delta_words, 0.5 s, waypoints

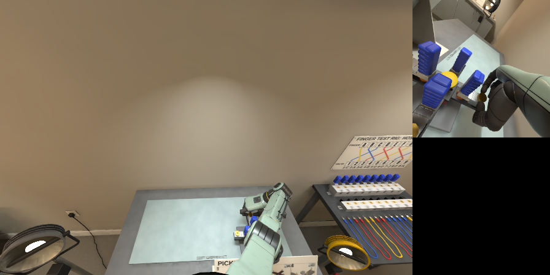R 262 900 437, -1 100 0, -100 -1 9, 13, tips 21 34 128, 25 79 131, 8 53 89, -13 50 79. Base. Camera 1010, 0 60 80, 100 0 0

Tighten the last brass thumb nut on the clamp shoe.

R right 0 close 12t488509500i511490500m500500500r500500499 B500500500
